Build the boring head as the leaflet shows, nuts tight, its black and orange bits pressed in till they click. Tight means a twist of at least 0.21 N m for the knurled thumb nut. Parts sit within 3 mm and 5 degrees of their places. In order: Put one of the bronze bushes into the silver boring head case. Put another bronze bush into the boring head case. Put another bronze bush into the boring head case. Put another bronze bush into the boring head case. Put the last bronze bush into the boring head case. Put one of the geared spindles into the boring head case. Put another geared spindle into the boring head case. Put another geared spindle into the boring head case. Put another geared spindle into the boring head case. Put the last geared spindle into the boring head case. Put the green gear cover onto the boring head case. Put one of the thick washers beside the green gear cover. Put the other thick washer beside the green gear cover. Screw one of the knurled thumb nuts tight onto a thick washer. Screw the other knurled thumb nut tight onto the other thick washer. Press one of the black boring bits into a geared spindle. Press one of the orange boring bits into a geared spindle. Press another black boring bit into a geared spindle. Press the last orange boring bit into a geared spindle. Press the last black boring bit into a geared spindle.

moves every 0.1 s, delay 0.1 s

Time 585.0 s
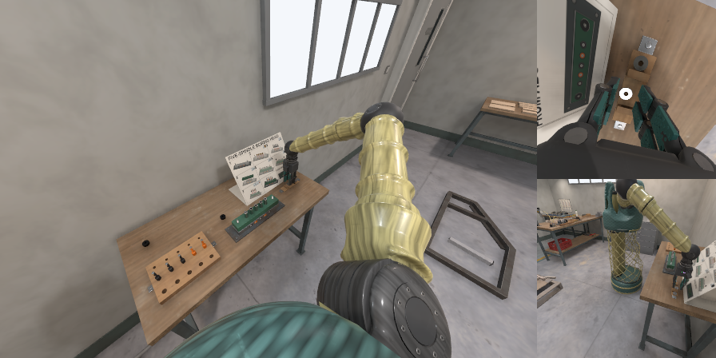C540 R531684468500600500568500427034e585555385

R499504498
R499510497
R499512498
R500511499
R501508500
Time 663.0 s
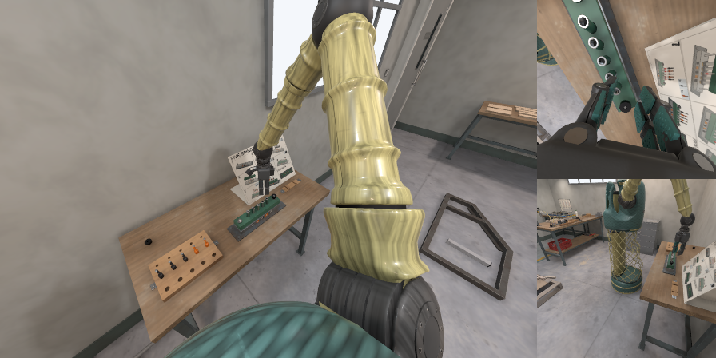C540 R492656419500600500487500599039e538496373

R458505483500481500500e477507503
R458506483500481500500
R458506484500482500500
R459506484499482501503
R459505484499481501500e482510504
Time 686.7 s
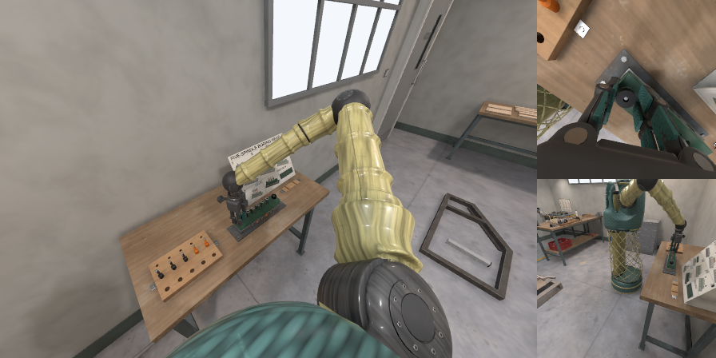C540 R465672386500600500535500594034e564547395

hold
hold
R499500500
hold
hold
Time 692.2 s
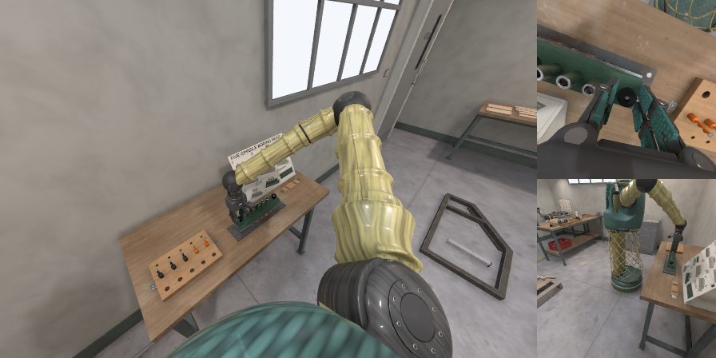C540 R465672386500600500438501421034e565548395

R500500500500449501500e501500500
R499499499500448501500e501501500
R500499499500448500500
R499499500500449500500e499499500
R499499499500449501500
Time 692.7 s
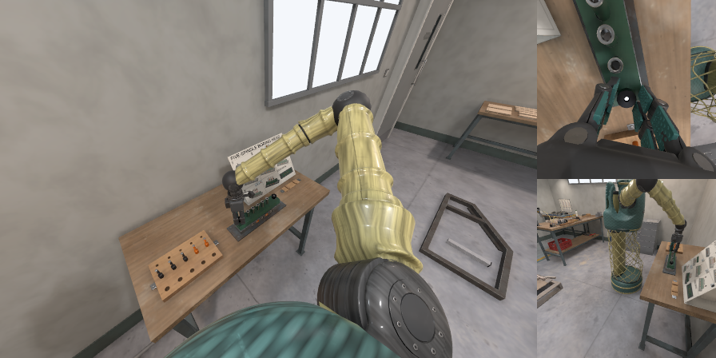C540 R465672386500600500529500404034e565548395

R500500499500449501500e501500500
R500500500500448500500
R500500500500448500500e499500500
R499500499500449500500
R500500499500449501500e501502500
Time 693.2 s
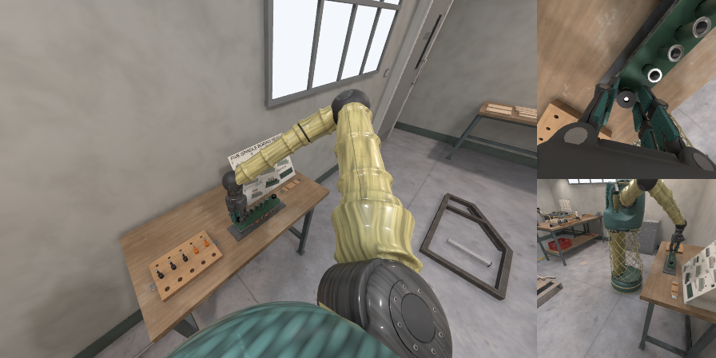C540 R465672386500600500595500469034e565547395

R500499500500449501500
R500499500500449500500e501500500
R499499499500448500500
R500500499500448500500e500500500
R500500500500449501500
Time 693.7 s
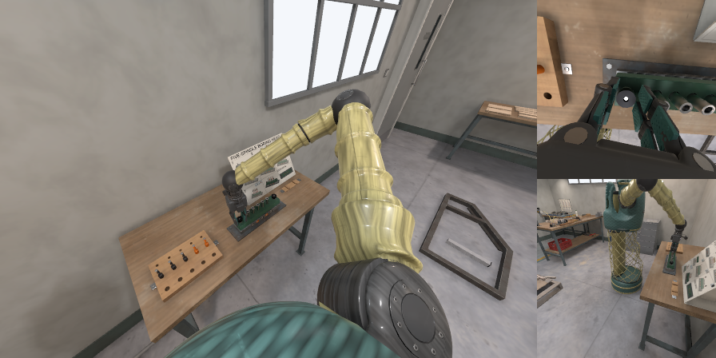C540 R465672386500600500580500560034e564547395

R500500500500460501500
R500499500500480500500
Re501502500
hold
R500500499500501500466
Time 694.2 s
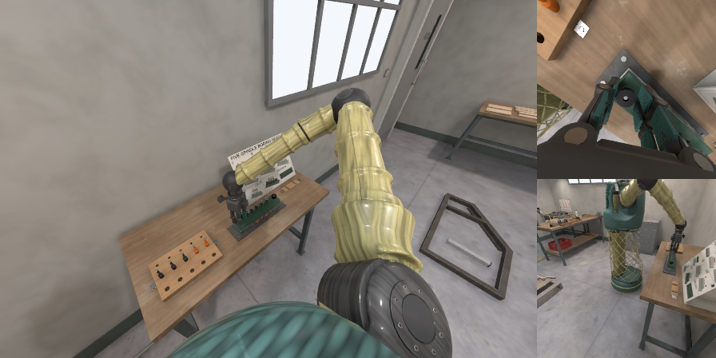C540 R465672386500600500536500593034e565546395

hold
hold
hold
R500500500500511500500
R500500500500532500500e500501500
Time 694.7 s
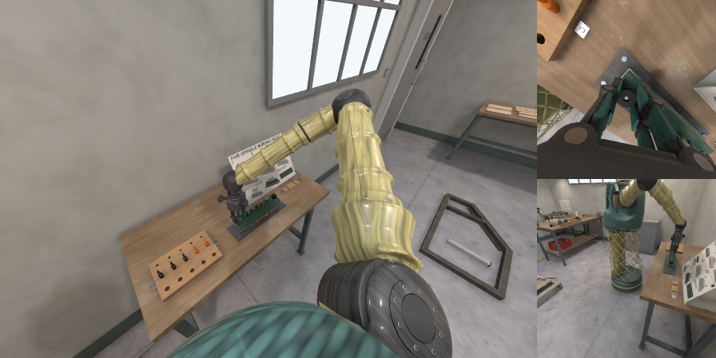C540 R465672386500600500536500593025e565547395

R500500500500547499500
R500500500500551499500e500500500
R500500500500551499500e501502500
R500500500500551499500e501503501
R500500500501551499500
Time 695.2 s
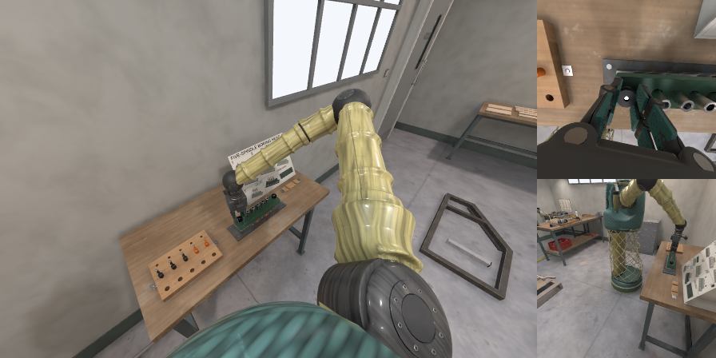C540 R465671386500600500591500540025e565547395

R500500500501552499500e499499500
R500500500500552499500
R500500500500551499500e500501500
R500500500500551499500e500502501
R500499500500552499500
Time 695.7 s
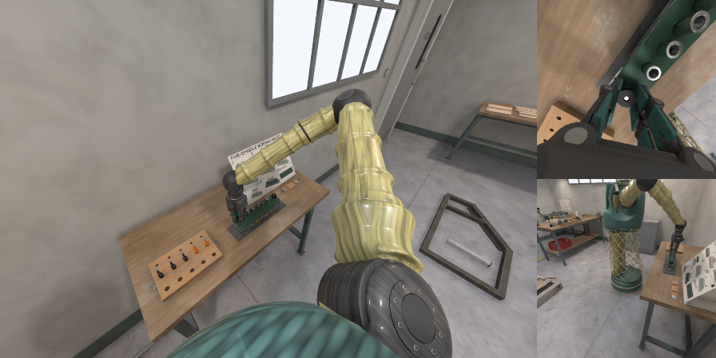C540 R465671386500600500586500449025e565547395

R500499500500552499500e499500500
R500499500500551499500
R500499500500551499500e500501500
R500499500500551499500
R500499500499552499500e501503501
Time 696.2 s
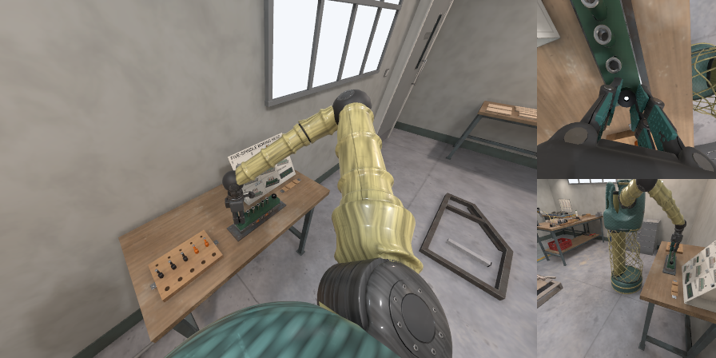C540 R465671386500600501507501400025e565547395

R500499500499552499500
R500499500500551499500e501501500
R500499500500551500500
R500499500500552500500e502502500
R500499500500552499500
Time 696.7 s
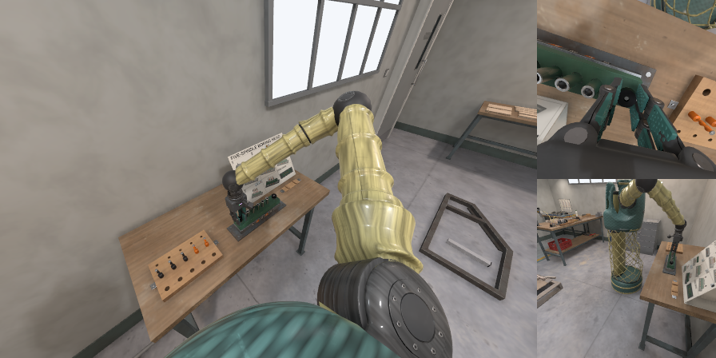C540 R465671386500600500423500437025e566548395

R500499500500551499500e499501500
R500499500500551499500e502503500
R500499500500551499500
R500499500500551499500e499499500
R500499500500552499500e500501500
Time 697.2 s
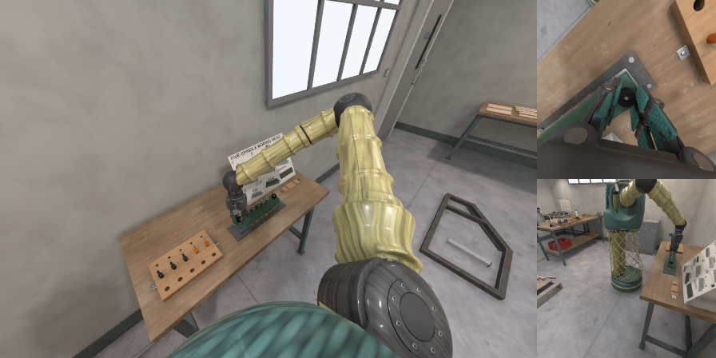C540 R465672386500600500404500527025e566549395

R500499500500546499500
R500499500500526499500
hold
hold
R500499500500500499510
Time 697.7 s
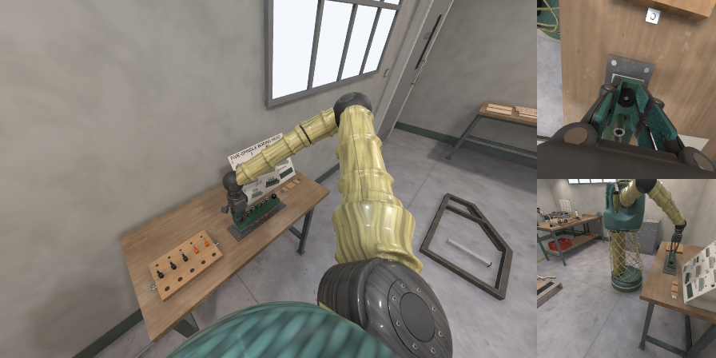C540 R465672386500600500437500578025e566549395

R500499500500500499509
hold
hold
R500500499500499500500
R500500499500484500500e501502500
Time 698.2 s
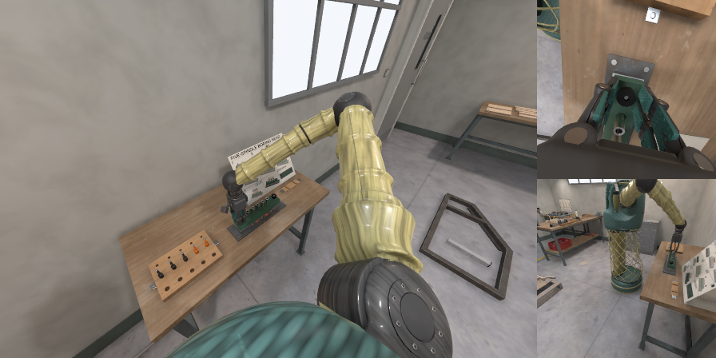C540 R465672386500600500437500578035e566549395

R499499500500464500500
R499499500500452500500e500500500
R499499499500449500500
R500500499500449500500e501500500
R500500500500449501500
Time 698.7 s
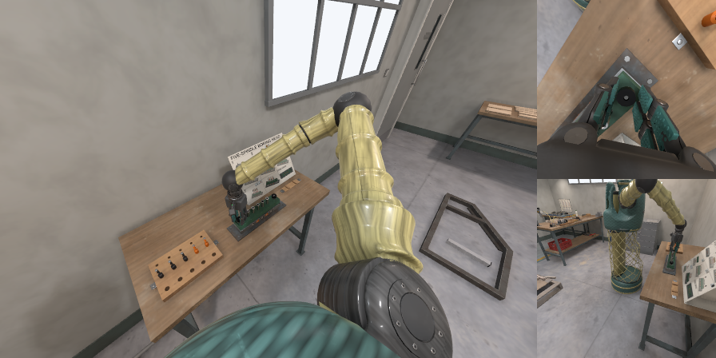C540 R465671386500600500403500525034e566549395

R500500500499449500500e500499500
R500499499500448500500
R500500499500448500500e500499500
R500500499500449500500
R499500500500449500500e500500501
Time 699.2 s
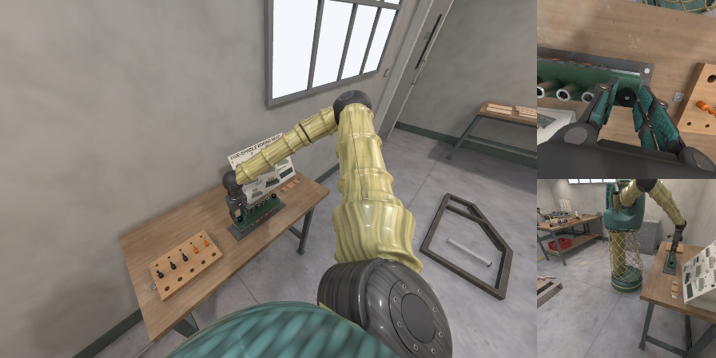C540 R465671386500600500424500435034e566548395

R499499500500448500500
R500500500500448500500e499499500
R500500499500449501500
R500499499500449501500e501502500
R499499499500449500500
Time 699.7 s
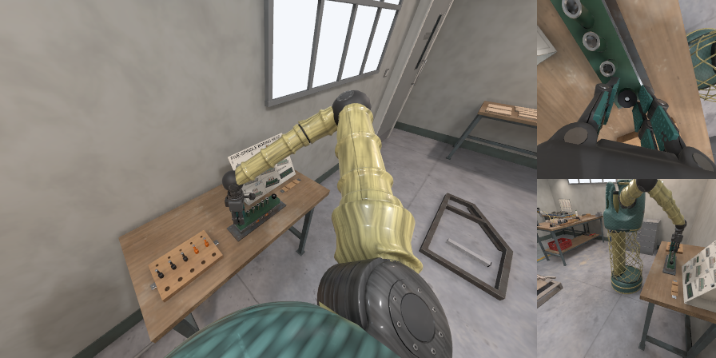C540 R465672386500600500509500400034e565548395

R499500500500449500500e499500500
R499500500500448500500
R500499499500448500500e501500500
R500499499500449501500
R500500499500449501500e501501500
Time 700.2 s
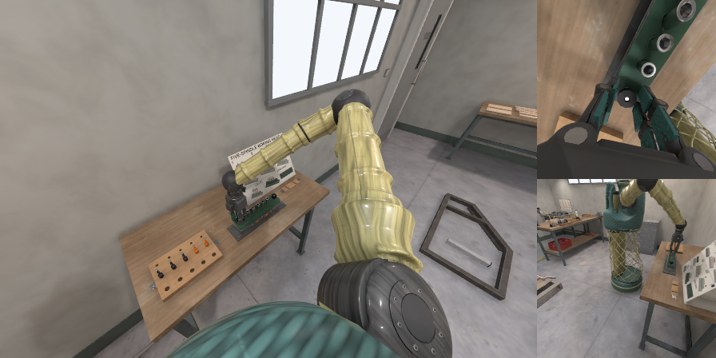C540 R465671386500600500587500450034e565547395

R500500500500449500500
R500500500500449500500e499500500
R499499500500448500500
R500499499500448500500e500500500
R500499499500449500500
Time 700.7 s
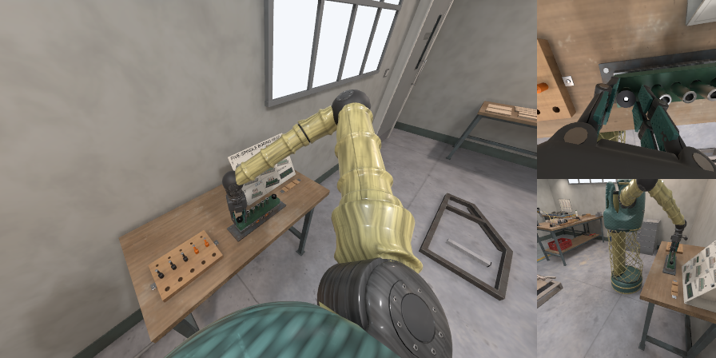C540 R465672386500600500591500542034e564547395

R500500499500449500500e501500500
R499500500500458501500
R500501500499478500500
R500501500
R500501499500500500500
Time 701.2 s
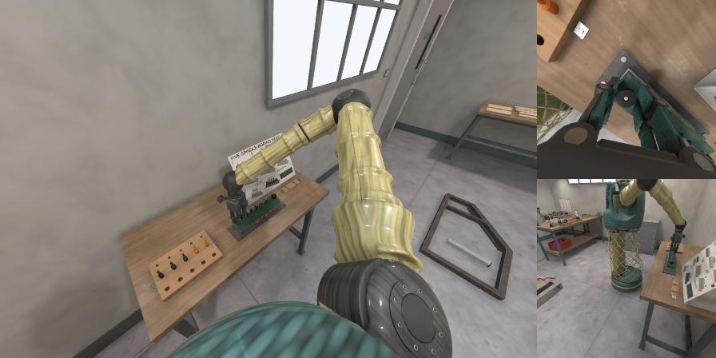C540 R465672386500600500536500593034e564547395

hold
hold
R499499500500500500466
R499500500
hold
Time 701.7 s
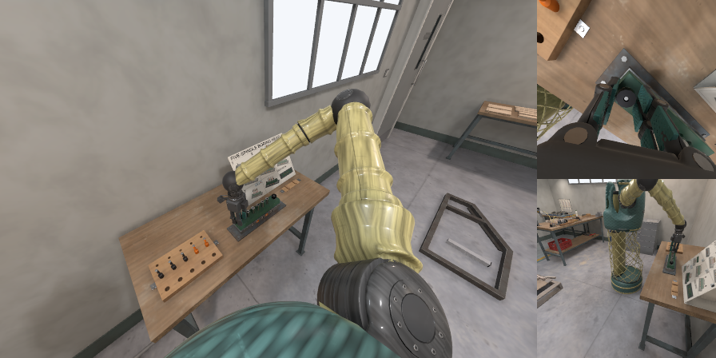C540 R465672386500600500536500593029e564547395

hold
R500499500500510500500
R500499500500530500500e501502500
R500499500501546500500
R500499500501552499500e501501500
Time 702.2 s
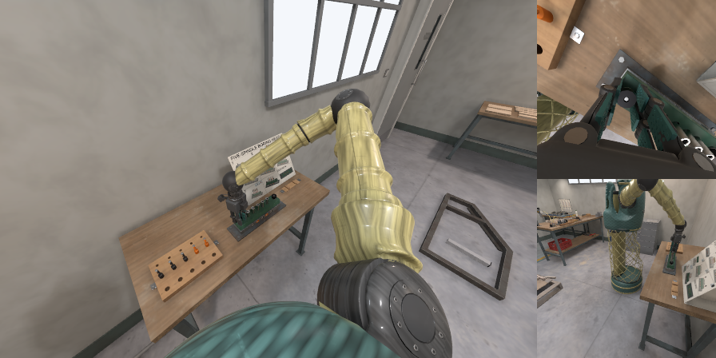C540 R465673386500600500553500585025e564547395

R500499500500553499500
R500499500500553499500e501501500
R500499500500552499500
R500499500500552499500e500500500
R500499500500552499500e500502500
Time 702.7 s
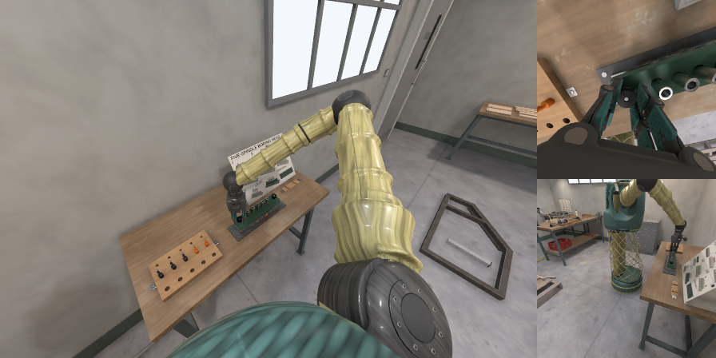C540 R465672386500600500600500504025e565547395

R500499500500552499500e500501500
R500499500500552499500e499500500
R500499500500552499500e499500500
R500499500500553499500e500501501
R500499500500553499500
